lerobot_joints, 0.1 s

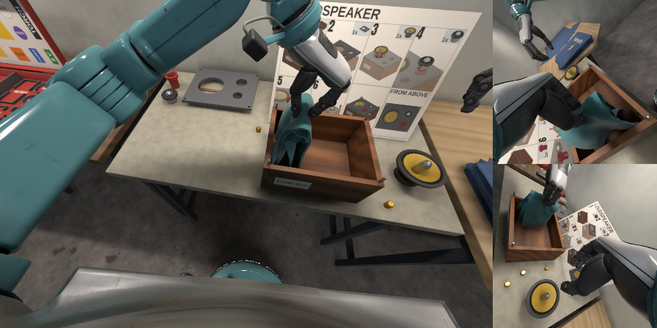R joints 119 91 -76 116 109 -78 -10, 442 -372 223, 0 0 -100, 78 63 0, 42, tips 15 18 124, 21 75 125, 4 75 125. L joints 96 5 -61 88 90 -82 -16, 469 -98 178, 0 0 -100, 10 99 0, 9, tips 14 -23 125, 19 -46 124, 5 -48 126. Torso joints 169. Base. Camera 199 5 424, 51 4 -86, 8 -100 0
{"right_j1.pos": 118.8, "right_j2.pos": 90.8, "right_j3.pos": -76.3, "right_j4.pos": 116.1, "right_j5.pos": 109.4, "right_j6.pos": -77.8, "right_j7.pos": -10.4, "right_grip.pos": 44, "right_thumb_x.pos": 14.8, "right_thumb_y.pos": 18.0, "right_thumb_z.pos": 124.5, "right_index_x.pos": 21.1, "right_index_y.pos": 75.3, "right_index_z.pos": 125.4, "right_middle_x.pos": 4.1, "right_middle_y.pos": 75.4, "right_middle_z.pos": 125.2, "left_j1.pos": 96.1, "left_j2.pos": 5.0, "left_j3.pos": -61.0, "left_j4.pos": 87.8, "left_j5.pos": 89.6, "left_j6.pos": -82.2, "left_j7.pos": -16.1, "left_grip.pos": 10, "left_thumb_x.pos": 14.0, "left_thumb_y.pos": -22.9, "left_thumb_z.pos": 124.8, "left_index_x.pos": 18.9, "left_index_y.pos": -46.4, "left_index_z.pos": 124.2, "left_middle_x.pos": 4.7, "left_middle_y.pos": -48.0, "left_middle_z.pos": 125.7, "t1.pos": 168.5, "forward.pos": 0.0, "left.pos": 0.0, "turn_left.pos": 0.0}

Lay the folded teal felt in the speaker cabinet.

{"right_j1.pos": 118.8, "right_j2.pos": 90.9, "right_j3.pos": -76.3, "right_j4.pos": 116.1, "right_j5.pos": 109.4, "right_j6.pos": -77.8, "right_j7.pos": -10.4, "right_grip.pos": 44, "right_thumb_x.pos": 14.9, "right_thumb_y.pos": 18.1, "right_thumb_z.pos": 124.5, "right_index_x.pos": 21.1, "right_index_y.pos": 75.3, "right_index_z.pos": 125.5, "right_middle_x.pos": 4.1, "right_middle_y.pos": 75.4, "right_middle_z.pos": 125.1, "left_j1.pos": 91.6, "left_j2.pos": 4.8, "left_j3.pos": -63.1, "left_j4.pos": 88.8, "left_j5.pos": 85.9, "left_j6.pos": -78.2, "left_j7.pos": -17.1, "left_grip.pos": 0, "left_thumb_x.pos": 16.5, "left_thumb_y.pos": -43.5, "left_thumb_z.pos": 119.8, "left_index_x.pos": 19.4, "left_index_y.pos": -36.6, "left_index_z.pos": 120.2, "left_middle_x.pos": 4.9, "left_middle_y.pos": -42.3, "left_middle_z.pos": 122.6, "t1.pos": 168.6, "forward.pos": 0.0, "left.pos": -0.1, "turn_left.pos": 0.0}
